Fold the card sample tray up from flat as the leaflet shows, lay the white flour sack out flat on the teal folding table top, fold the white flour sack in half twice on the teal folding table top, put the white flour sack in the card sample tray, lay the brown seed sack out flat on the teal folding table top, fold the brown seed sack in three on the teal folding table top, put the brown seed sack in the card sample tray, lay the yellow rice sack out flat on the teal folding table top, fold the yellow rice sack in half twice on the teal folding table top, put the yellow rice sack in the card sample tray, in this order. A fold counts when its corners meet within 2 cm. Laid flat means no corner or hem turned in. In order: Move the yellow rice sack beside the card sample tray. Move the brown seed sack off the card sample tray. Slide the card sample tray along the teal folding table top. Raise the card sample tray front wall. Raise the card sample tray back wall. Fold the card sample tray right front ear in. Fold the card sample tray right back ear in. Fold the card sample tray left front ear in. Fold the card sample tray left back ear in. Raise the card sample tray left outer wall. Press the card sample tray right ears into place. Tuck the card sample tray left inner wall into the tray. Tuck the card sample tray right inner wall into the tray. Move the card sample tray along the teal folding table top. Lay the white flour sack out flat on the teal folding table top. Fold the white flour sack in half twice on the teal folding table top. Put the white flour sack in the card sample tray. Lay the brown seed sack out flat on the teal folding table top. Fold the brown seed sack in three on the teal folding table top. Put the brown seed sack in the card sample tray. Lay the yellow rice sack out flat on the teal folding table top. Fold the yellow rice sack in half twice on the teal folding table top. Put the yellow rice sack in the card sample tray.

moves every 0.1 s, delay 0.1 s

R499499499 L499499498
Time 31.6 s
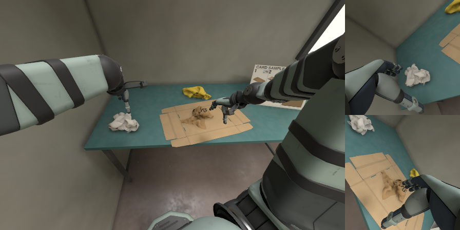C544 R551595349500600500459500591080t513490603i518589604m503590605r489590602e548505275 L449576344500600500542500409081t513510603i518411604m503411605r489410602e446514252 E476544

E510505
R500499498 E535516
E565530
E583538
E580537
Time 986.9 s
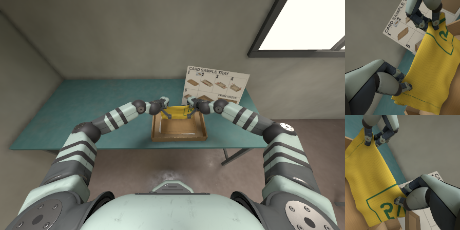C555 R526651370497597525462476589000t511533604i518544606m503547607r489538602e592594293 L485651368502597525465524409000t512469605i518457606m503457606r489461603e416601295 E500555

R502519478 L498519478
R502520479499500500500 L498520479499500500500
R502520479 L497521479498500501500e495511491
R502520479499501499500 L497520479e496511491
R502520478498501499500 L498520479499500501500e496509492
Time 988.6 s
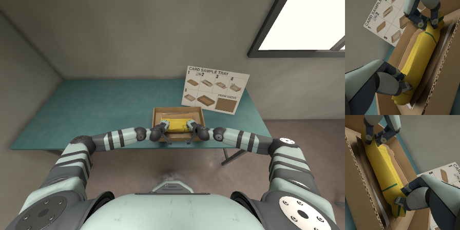C555 R527674343500598517461484591000t511533604i518545606m503547607r489538602e598604283 L486674341500598518464516408000t512469605i518457606m503457606r489461603e410611286 E500555

Rt502495499i500510500m500511499r500519501 Lt501503499i500489500m501487500r499482500
Rt501484500i499513499m500513499 Lt500513500i500483500m501486500r500482500
Rt501481501i499516498m500513499r501510499 Lt499517500i500483499m501484500r501488499
Rt500487501i499510499m500507499r501507499 L500500500i500489499m500491500r501493499
Rt500496500i500504500m500502500 Lt500505500i500497500m500496500
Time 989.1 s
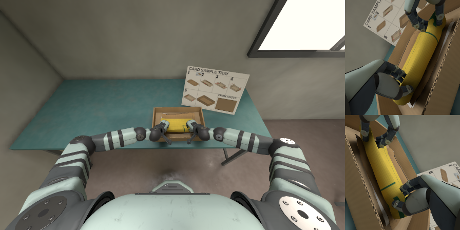C555 R527674343500598517461484591023t513522604i518557605m503559606r489556603e598604283 L485674342500598517464516408023t513478605i518442606m503443605r489442603e409611286 E500555

Li500501500
Ri500499500m500499500 Lt500499500m500501500
Ri500499500
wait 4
R500499497498500500500 L500499497498500501500
R500498493496500499500 L500498493496500502500
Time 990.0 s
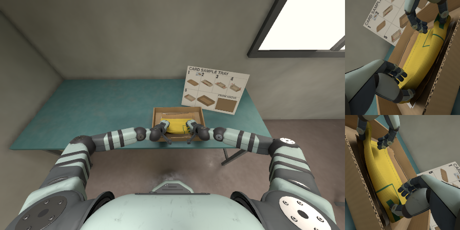C555 R527674343500598517461484591030t513518604i518561605m503561605r490561602e598604283 L485675342500598518464516408031t512482604i518439605m504439605r489439602e409611286 E500555

R499496491495500497500 L501496490495500502500e504506498
R499495490495500497500 L500495489494500502500
R500493489495500498500 L500494489494500502500
R500490489495500498500 L500490490495500502500
R501486491495500498500e497496505 L500486491496500502500
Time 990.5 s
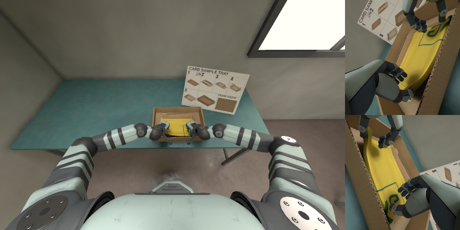C555 R527672339504600509461493592030t513518604i518561605m503561605r490561602e598602284 L485673337496600508464506407030t512482604i518439605m504440605r489439602e411613286 E500555

R502481493496500498500e498494505 L498481493497500502500
R504477496e500490505 L496477496498500501500
R506473499e504486504 L493473499
R512473499500499499500e507485500 L487473499
R519475498502499499500e514485492 L480475498502501501500e487483503
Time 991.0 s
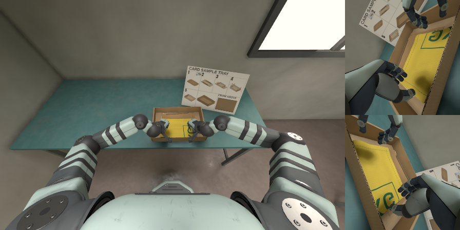C555 R529661336506600503461499592030t513518604i518561605m503561605r490561602e599598286 L484662334494600503464501407030t512482604i518439605m504440605r489439602e413612288 E500555

R528480497503499500500e523486482 L471479498504501501500e474480496
R536484496505499500500e529488470 L464484496504501501500
R540486495506498500500 L459486495505502500500
R542487494506498499500 L457487495506502500500
R543487494506498499500 L455487495506502500500
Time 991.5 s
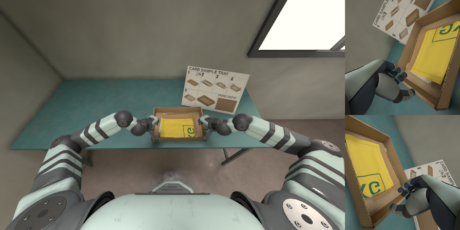C555 R545651335506599510459493591030t513518604i518561605m503561605r490561602e612590274 L467651333493599510462507408030t512482604i518439605m504440605r489439602e398603282 E500555

R542487495505498500500 L456487496506502500500e464482460
R532490497504499500500 L467490497504501501500e475488470
R515495498 L485495498
L496499500501500500500
hold
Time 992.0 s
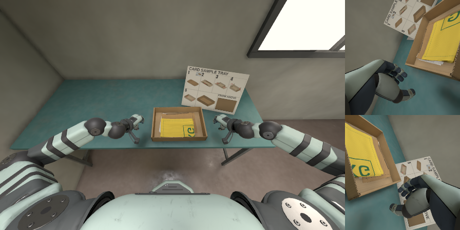C555 R564645334507598519457486589030t513518604i518561605m503561605r490561602e622582258 L449646333493598518460514410030t512482604i518439605m504440605r489439602e382596267 E500555

R500500500
hold
L500499498
hold
hold
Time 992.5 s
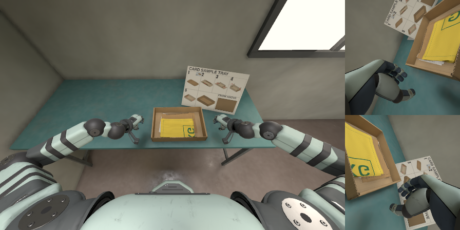C555 R564645334507598518457486589030t513518604i518561605m503561605r490561602e622582257 L449646332493598519460514410030t512482604i518439605m504440605r489439602e382596265 E500555

R499500499 L500500499
L500500499
hold
hold
R481505495491504503500t500496500i500504500m500504500r500504500 L521505495491496497500t500504500i500496500m500496500r500496500
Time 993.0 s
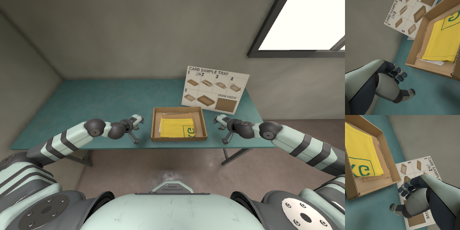C555 R564646334507598518457486589030t513518604i518561605m503561605r490561602e622582257 L449646332493598519460514410030t512482604i518439605m504440605r489439602e382596265 E500555

R463510491482509505500t500493500i500507500m500508500r500508500 L541510491482491494500t500507500i500492500m500492500r500493500
R457511492479511504500t500490500i500510500m500510500r500510500 L548511492479489495500t500510500i500490500m500489500r500490500e549497562
R458511493479511504500t500489500i500511500m500511500r500511500e465513554 L546511491478489496500t500511500i500489500m500489500r500489500e548483555
R457511490479512504500t500488500i500511500m500511500r500511500 L544511489479489495500t500512500i500489500m500489500r500489500e545479544
R460512488481511504500t500488500i500511500m500511500r500511500e463503542 L541512487480489495500t500512500i500489500m500489500r500489500e541483533
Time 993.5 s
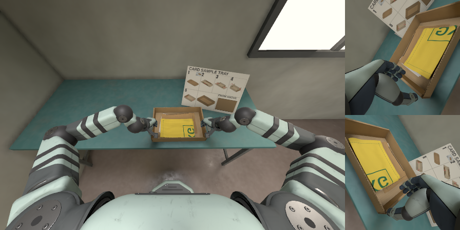C555 R543652328498599485473514595053t513507604i518573605m503573605r490573602e610587277 L470652326502599485476486404054t512493604i518427605m503427605r489427602e400595288 E500555

R470514490486508503500t500488500i500509500m500511500r500511500e474501527 L530515490486492497500t500512500i500489500m500489500r500490500e530490521
R482519493492505502500t500489499i500508500m500511500r500510500 L518519493492495498500t500511499i500490499m500489500r500489500e518497510
R491524495i500508499m500508500r500507500 L509523496i500494499r500492500e508503503
R497525497r500505500 L503526497e501510498
R499526497500500500500 L500527497
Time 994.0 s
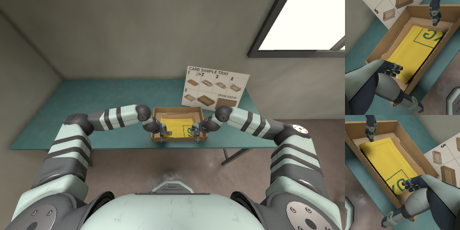C555 R532662325492594467482531593080t513491604i518588605m503589606r490588602e598591290 L483662323509594468485469406081t512509604i518412605m503411605r489411602e414590299 E500555

R500526497r500501500 L499526497
R500523498t500499500 L499523497
R500519498 L500519498
R499515497 L500514498
R500510497 L500510497
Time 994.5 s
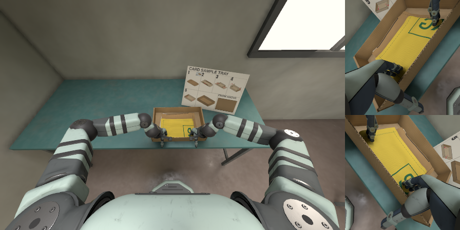C555 R532675324493594467482531593080t513489603i518588605m503589606r490590602e597597288 L483676322508594468485469406081t512510603i518411604m503411605r489410602e415597297 E500555

R500505496 L500505496
R500502495 L500502495
R500501494 L499502494
R500502494 L499502494
R499502495 L500502494
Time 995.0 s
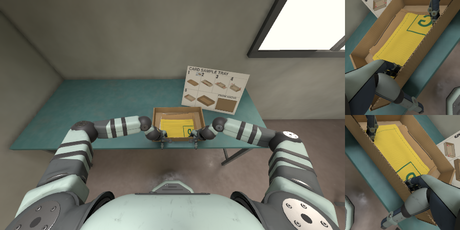C555 R532677322492594468482531594080t513489603i518588605m503589605r490590602e597599287 L483678320509594468485470406081t512510603i518411604m503411605r489410602e414599296 E500555

R499502495 L500502494
R500502494m501500500 L499503494
R500501495 L499502494
R500494497 L499496496
R499487500e501497501 L499489498r500502501e499497501
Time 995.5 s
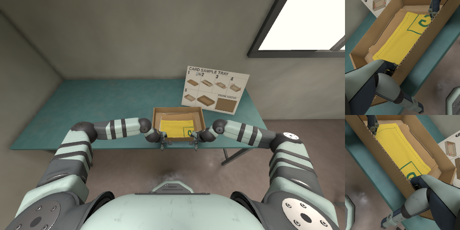C555 R532678320493594468482530594080t513489603i518588605m504590605r490590602e598599287 L483678318509595469485470406081t512510603i518411604m504409605r489409602e414599296 E500555

R499481502 L500481501e499493503
R500477501 L500477501e500489505
R501470501 L499470502e500484506
R501466501 L499466501
R501464502 L499464502e500471509
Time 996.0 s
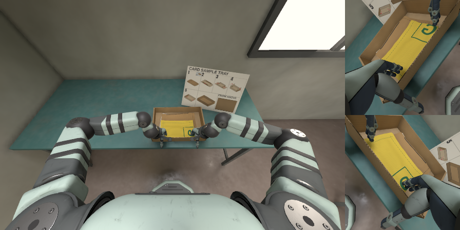C555 R532666321492594468482530594080t513489603i518588605m504590605r490590602e599595288 L482666319509594468485470406081t512510603i518411604m503411605r489410603e413595297 E500555

R504466502500499500500e502475507 L496465502500501500500r500499499e499463507
R511472505505497499500e509476498 L487471504505503502500e491467502
R520478507511494497500e517484487 L478478507510505503500e481478494
R529485508515492496500e524493476 L469485509514508504500e471490484
R534489510517491496500 L462490510517510504500
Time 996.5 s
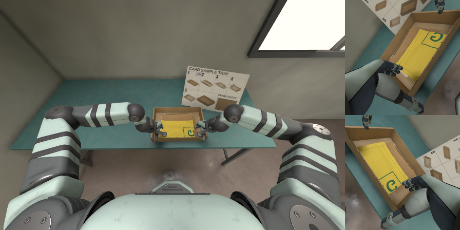C555 R539651324496597478477521595080t513489603i518588605m504590605r490590602e603584287 L475651323504597478480479404081t512510603i518411604m503411605r489410602e409579298 E500555

R537491511518490496500 L459492511519510505500
R537493511518490496500 L459492512519509505500
R538493511519490496500m499500500 L459493512518509504500
R536493510518491496500 L461493511517509504500
R522495506511495497500 L475495506511506503500
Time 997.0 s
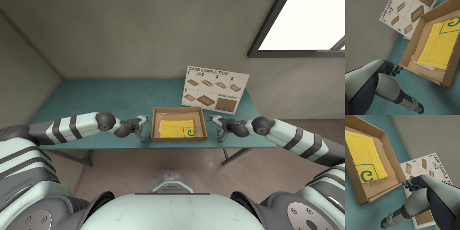C555 R560646332505599512460491591080t513489603i518588605m503590605r490590602e619581264 L453647330495599511463509407081t512510603i518411604m503411605r489409602e387579280 E500555

R508498502 L491498502
R501500502501499500500
R500501501
L500499499501500500500
hold
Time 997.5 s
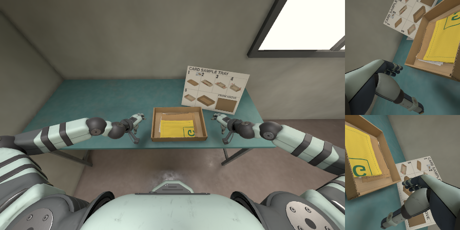C555 R564646334506598519456486589080t513489603i518588605m503590605r490590602e622580257 L449646332493598518460514410081t512510603i518411604m503411605r489409602e381579271 E500555

hold
L500500499
hold
hold
hold
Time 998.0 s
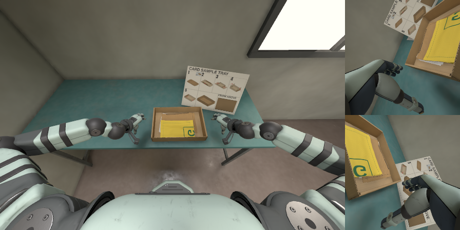C555 R564646334506598519456486589080t513489603i518588605m503590605r490590602e622580258 L449646332493598519460514410081t512510603i518411604m503411605r489409602e381580271 E500555

hold
hold
hold
hold
hold
hold
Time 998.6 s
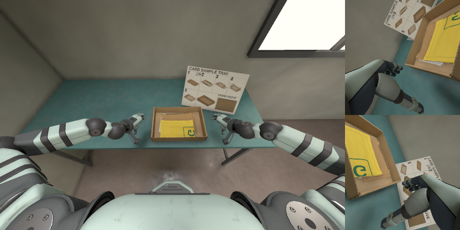C555 R564646334506598519456486589080t513489603i518588605m503590605r490590602e622580258 L449646332493598519460515410081t512510603i518411604m503411605r489409602e381580271 E500555

hold
hold
hold
hold
hold
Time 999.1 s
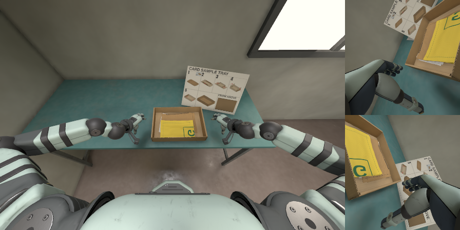C555 R564646334506598519457486589080t513489603i518588605m503590605r490590602e622580258 L449646332493598519460514410081t512510603i518411604m503411605r489409602e381579271 E500555

done
